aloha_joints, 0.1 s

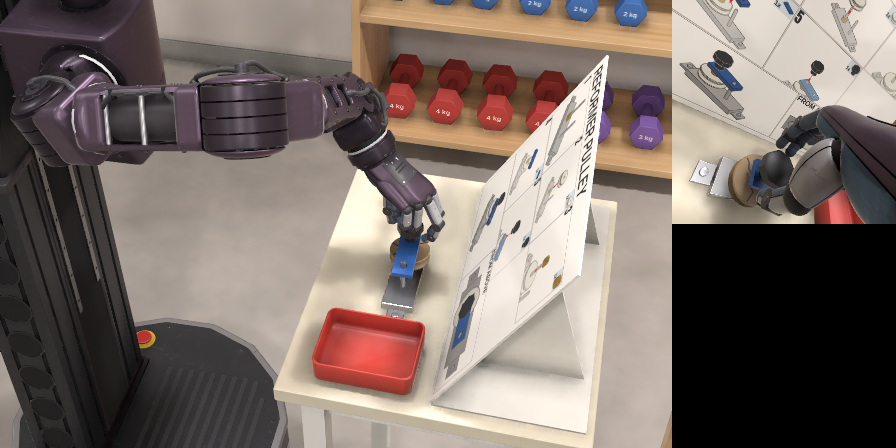R joints 116 22 -126 116 65 -72 120, 495 -63 84, 0 1 -100, 93 -36 -1, 43, tips 13 11 104, 20 67 105, 5 67 105, -8 34 56, -18 33 50. Torso joints 573. Base. Camera 643 -1116 1063, -17 72 -68, 98 21 -3
[2.019, 0.391, -2.201, 2.027, 1.129, -1.253, 2.100, 0.54, 0.013, 0.011, 0.104, 0.020, 0.067, 0.105, 0.005, 0.067, 0.105, -0.008, 0.034, 0.056, -0.018, 0.033, 0.050, 0.573, 0.000, 0.000, 0.000]

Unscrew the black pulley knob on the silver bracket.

[2.082, 0.171, -2.299, 1.844, 1.483, -1.351, 2.453, 0.54, 0.013, 0.011, 0.104, 0.020, 0.068, 0.105, 0.005, 0.067, 0.105, -0.008, 0.034, 0.055, -0.018, 0.033, 0.049, 0.572, 0.000, 0.000, 0.000]
